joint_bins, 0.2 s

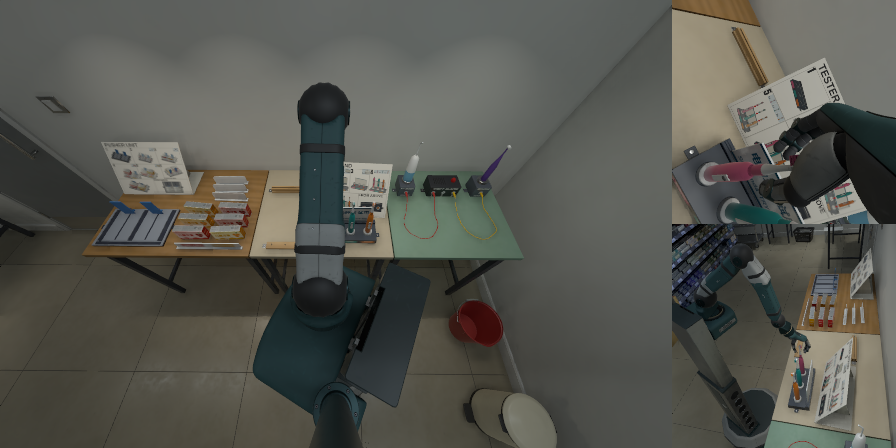R joints 66 45 124 -22 -22, 252 -425 253, -22 -6 -97, 67 -74 -10, 36, tips 15 21 125, 24 72 126, 7 73 125. Torso joints 937. Base. Head -64 57. Camera -29 110 1055, 24 -48 -84, -90 -44 0

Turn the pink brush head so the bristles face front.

130 128 129 128 153 95 128 128 128 128 128 128 128 128 128 128 128 128 128 128 128
